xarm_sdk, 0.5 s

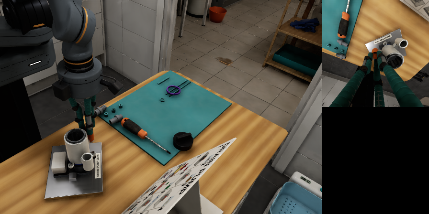R 412 102 130, 0 0 -100, 94 -33 0, 16. Base. Camera 880 -180 672, -47 60 -65, 74 67 8
arm.set_servo_cartesian([412.4, 101.6, 129.9, -180.0, -0.1, 70.7])
arm.set_gripper_position(109)
base.move(0.0, 0.0, 0.0)

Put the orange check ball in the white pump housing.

arm.set_servo_cartesian([412.2, 101.5, 129.7, -180.0, -0.1, 70.6])
arm.set_gripper_position(210)
